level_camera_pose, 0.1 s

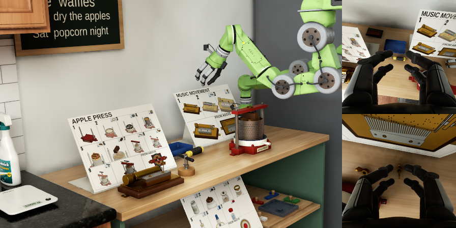R 374 554 2353, 0 100 0, 57 0 82, 22, tips 18 -19 147, 18 19 147, -18 19 146, -18 -19 146. L 138 238 2033, -48 78 39, 65 1 76, 27, tips 18 22 146, 18 -21 146, -18 -21 146, -18 21 147. Base. Camera 592, -1 19 98, 100 4 0
R593638838500600500557500582022t500500500i500500500m500500500r500500500 L534560758452578539565501576027t500500500i500500500m500500500r500500500 B500500500

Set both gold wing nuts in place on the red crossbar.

R593642838500600500557500582022i500500499 L535559758452578540565501576026
